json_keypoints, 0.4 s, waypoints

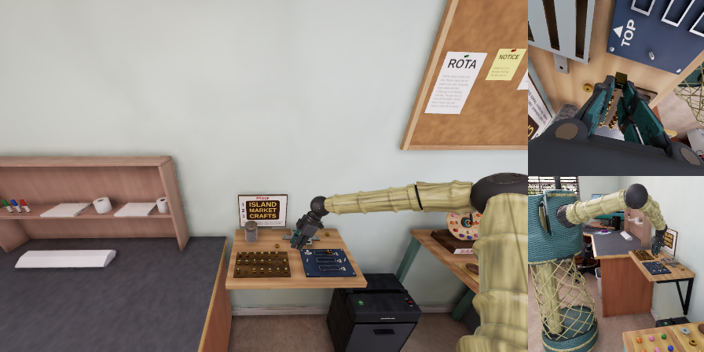R 712 -344 85, 9 37 -93, -97 25 0, 17. Base. Camera 139 -26 728, 88 -24 -41, -26 -96 0
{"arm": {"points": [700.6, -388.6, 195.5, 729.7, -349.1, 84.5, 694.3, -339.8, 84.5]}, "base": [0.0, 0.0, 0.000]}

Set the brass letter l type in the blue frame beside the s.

{"arm": {"points": [678.9, -480.1, 189.4, 703.8, -440.0, 78.1, 675.9, -432.6, 78.2]}, "base": [0.1, 0.0, 0.001]}
